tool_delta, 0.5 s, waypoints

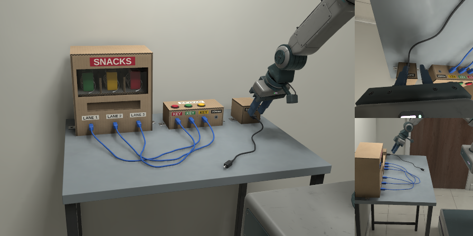R 266 375 1112, -25 87 43, -87 0 -50, 32. Camera 441, 1 34 94, 100 -3 0

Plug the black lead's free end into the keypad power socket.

R542569476465500441500
